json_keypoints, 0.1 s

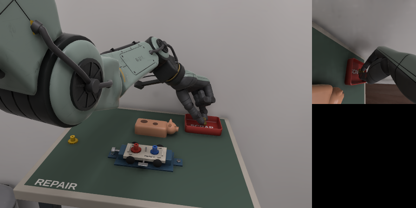R 714 -241 839, -17 -51 -84, 90 -43 8, 0, tips 20 43 149, 22 69 150, 8 54 76, -14 52 67. Camera 74 -191 1173, 89 14 -43, 18 -98 6
{"arm": {"points": [733.9, -179.6, 940.6, 704.9, -236.5, 838.5, 722.9, -245.1, 840.1], "thumb": [19.7, 43.0, 148.7], "index": [21.7, 68.5, 150.4], "middle": [8.4, 54.2, 76.0], "ring": [-13.7, 52.1, 67.0]}}

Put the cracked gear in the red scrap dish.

{"arm": {"points": [733.1, -179.6, 928.6, 704.9, -236.5, 826.3, 723.4, -245.2, 828.1], "thumb": [20.7, 53.0, 145.4], "index": [23.3, 59.5, 146.9], "ring": [-13.7, 52.2, 67.0]}}
